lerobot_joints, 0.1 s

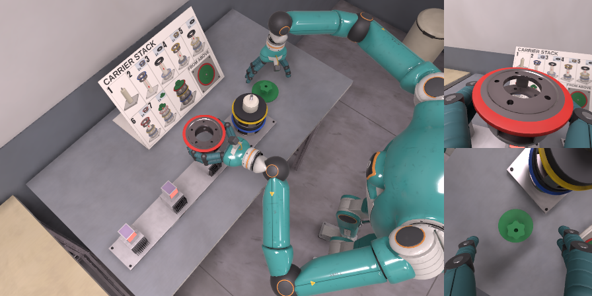R joints 91 63 -47 84 87 -103 12, 572 -263 109, 2 6 -100, 88 48 5, 126, tips 0 -75 146, 12 74 147, -12 74 146. L joints 69 44 -30 115 6 -68 145, 670 112 227, 97 -18 -15, -17 -98 4, 97, tips 0 63 145, 12 -51 146, -12 -53 146. Torso joints 420. Base. Camera 442 560 1130, 16 -43 -89, -94 -35 0
{"right_j1.pos": 90.6, "right_j2.pos": 63.0, "right_j3.pos": -46.5, "right_j4.pos": 84.0, "right_j5.pos": 86.7, "right_j6.pos": -103.2, "right_j7.pos": 11.7, "right_grip.pos": 100, "right_thumb_x.pos": 0.0, "right_thumb_y.pos": -75.3, "right_thumb_z.pos": 145.7, "right_index_x.pos": 11.5, "right_index_y.pos": 74.2, "right_index_z.pos": 146.7, "right_middle_x.pos": -11.5, "right_middle_y.pos": 73.7, "right_middle_z.pos": 146.3, "left_j1.pos": 69.2, "left_j2.pos": 43.8, "left_j3.pos": -30.4, "left_j4.pos": 115.3, "left_j5.pos": 6.1, "left_j6.pos": -67.9, "left_j7.pos": 144.8, "left_grip.pos": 77, "left_thumb_x.pos": 0.0, "left_thumb_y.pos": 62.6, "left_thumb_z.pos": 145.0, "left_index_x.pos": 11.5, "left_index_y.pos": -51.3, "left_index_z.pos": 146.4, "left_middle_x.pos": -11.5, "left_middle_y.pos": -52.6, "left_middle_z.pos": 146.4, "t1.pos": 420.4, "forward.pos": 0.0, "left.pos": 0.0, "turn_left.pos": 0.0}

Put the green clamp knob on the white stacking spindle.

{"right_j1.pos": 90.9, "right_j2.pos": 62.6, "right_j3.pos": -49.9, "right_j4.pos": 83.0, "right_j5.pos": 85.4, "right_j6.pos": -102.7, "right_j7.pos": 6.3, "right_grip.pos": 100, "right_thumb_x.pos": 0.0, "right_thumb_y.pos": -75.2, "right_thumb_z.pos": 145.8, "right_index_x.pos": 11.5, "right_index_y.pos": 74.1, "right_index_z.pos": 146.8, "right_middle_x.pos": -11.5, "right_middle_y.pos": 74.3, "right_middle_z.pos": 146.4, "left_j1.pos": 71.5, "left_j2.pos": 38.5, "left_j3.pos": -33.8, "left_j4.pos": 116.4, "left_j5.pos": 3.2, "left_j6.pos": -72.0, "left_j7.pos": 145.2, "left_grip.pos": 65, "left_thumb_x.pos": 0.0, "left_thumb_y.pos": 26.9, "left_thumb_z.pos": 144.6, "left_index_x.pos": 11.5, "left_index_y.pos": -19.6, "left_index_z.pos": 142.5, "left_middle_x.pos": -11.5, "left_middle_y.pos": -22.0, "left_middle_z.pos": 143.4, "t1.pos": 421.6, "forward.pos": 0.1, "left.pos": 0.0, "turn_left.pos": 0.0}
